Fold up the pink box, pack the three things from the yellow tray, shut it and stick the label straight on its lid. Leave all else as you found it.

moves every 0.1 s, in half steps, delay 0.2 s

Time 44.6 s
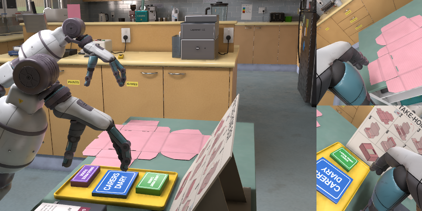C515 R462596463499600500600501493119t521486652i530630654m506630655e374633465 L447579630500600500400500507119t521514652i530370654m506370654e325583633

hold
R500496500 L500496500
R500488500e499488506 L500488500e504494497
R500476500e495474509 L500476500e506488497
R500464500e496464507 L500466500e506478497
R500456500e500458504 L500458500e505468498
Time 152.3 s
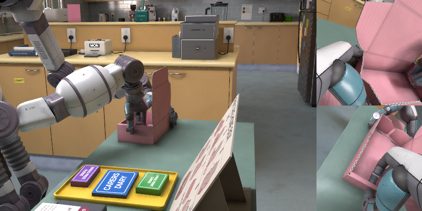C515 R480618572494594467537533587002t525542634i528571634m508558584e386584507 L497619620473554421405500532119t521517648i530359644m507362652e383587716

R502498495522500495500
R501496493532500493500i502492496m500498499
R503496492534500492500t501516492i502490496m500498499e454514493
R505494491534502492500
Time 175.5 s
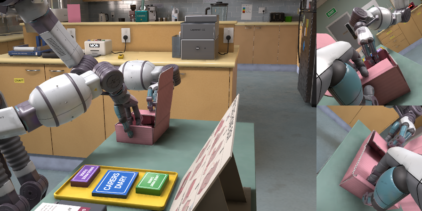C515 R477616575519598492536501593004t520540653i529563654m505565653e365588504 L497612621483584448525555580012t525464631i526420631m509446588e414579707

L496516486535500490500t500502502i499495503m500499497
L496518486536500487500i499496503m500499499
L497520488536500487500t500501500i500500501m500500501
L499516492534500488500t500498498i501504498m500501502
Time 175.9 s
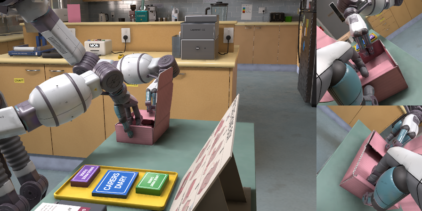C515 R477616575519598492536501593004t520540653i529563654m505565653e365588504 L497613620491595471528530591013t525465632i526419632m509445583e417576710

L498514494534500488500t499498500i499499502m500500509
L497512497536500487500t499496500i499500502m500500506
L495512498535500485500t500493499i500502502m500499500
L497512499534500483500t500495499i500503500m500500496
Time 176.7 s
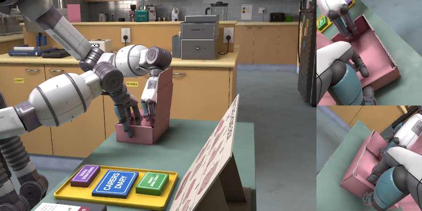C515 R477616575519598492536501593004t520540653i529563654m505565653e365588504 L497616621511597521527476593013t523466632i526420632m509446587e425570711

L497506499521500489500
L500504500
Li500499501
Lt501498499
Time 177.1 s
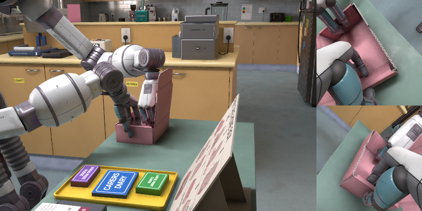C515 R477616575519598492536501593004t520540653i529563654m505565653e365589504 L497617622520591538524458588015t524468633i526419632m509446589e428569709

L501502502502500499500t500496499i499499503m500499504
L502502504506498498500t501488496i501507499m500499501
L500504504507498497500t502481493i502515495m500500497
L500502506509498496500t503479491i504518492m500500496
L500502504509498496500t503479491i503516493m500500496
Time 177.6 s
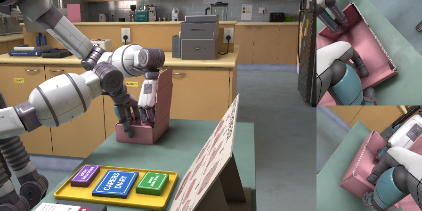C515 R477616575519598492536501593004t520540653i529563654m505565653e365588504 L497617622520590539523457587014t524466633i526419634m509446591e428568709

L500502504509498496500t502480491m500500496
L499502503509498496500t502480492i501511497m500500496
L499502503511498495500t502481492m500500496
L500504504511498495500m500500496
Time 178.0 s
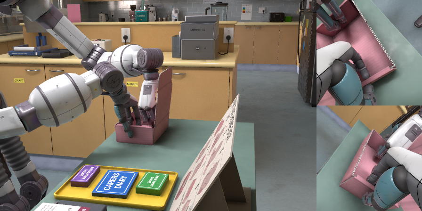C515 R477616575519598492536501593004t520540653i529563654m505565653e365588504 L497617624522587544520452585002t525460631i528429630m509446586e429568709

Lt503481490i502511496m500500496
hold
Lt503481489m500499498
L502506504
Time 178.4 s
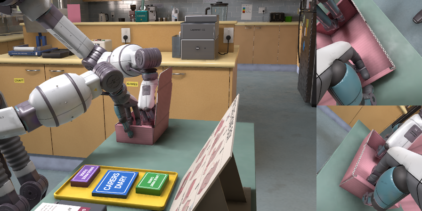C515 R477616575519598492536501593004t520540653i529563654m505565653e365588504 L497617624523585548519448583002t524459633i528428631m509446581e429568708

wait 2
L504502505492500506500t503483491i501510497
L504500505479502511500t503484491i501508497
L506498504473502513500t502486492i500507498
L508496503473502513500t502487493
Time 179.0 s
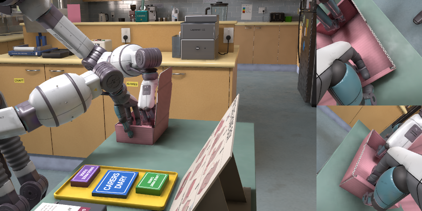C515 R477616575519598492536501593004t520540653i529563654m505565653e365588504 L497617624523585547519449584003t524459633i528429631m509445579e429568709

L507496501473500513500t502489494i501506497
L507496501473500513500t503486495i502510497
L504496500471500514500
L504496500471502514500t502488496
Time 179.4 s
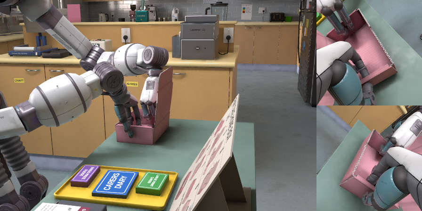C515 R477616575519598492536501593004t520540653i529563654m505565653e365588504 L497616624514595528525469592000t524457632i527428632m509445579e425568713

L506498500471502514500i501510495
L506500500475502513500i501510494
L504506498484500509500
L501512497
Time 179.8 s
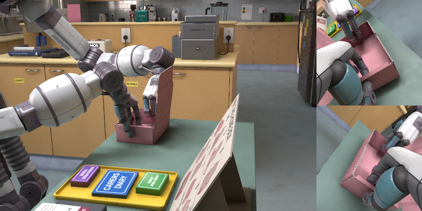C515 R477616575519598492536500593004t520540653i529563654m505565653e365588504 L498615623503600503528496596000t525455632i528430634m509444578e422570714

Rt503524492i500483492 L498516496
L498516496
L498520496
Ri496485493 L498524496
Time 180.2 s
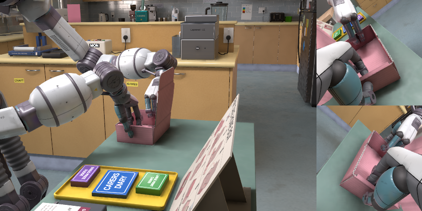C515 R477616575519598492536501593004t520540653i530563654m505565653e365588504 L498616623499600496528504596000t525455632i527430634m509444578e421571714

hold
L499522498
L499522498
Ri499483492m501494497
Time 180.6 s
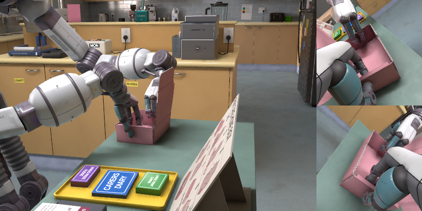C515 R477616575519598492536500593004t520540653i531563654m505565653e365588504 L498617623500600496528504596000t525456632i527430633m509444577e421571714

hold
L499524498
L499530498
L499536498
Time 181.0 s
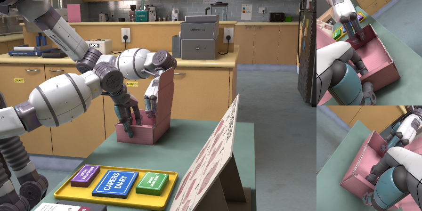C515 R477616575519598492536500593004t520540653i532563654m506565653e365588504 L498617623500600496528504596000t525456632i527430633m509444577e421571714

L499542498t501487495i501508496
L499542498
Rt504524492
hold
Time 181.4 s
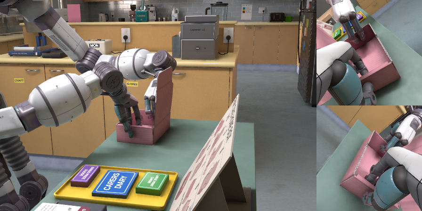C515 R477616575520598492536500593004t521540653i533563654m506565653e365588504 L498617623501600496528504596000t525457632i528431632m509443576e421571713

hold
L498540501
L498546501
L498550501
L498552501
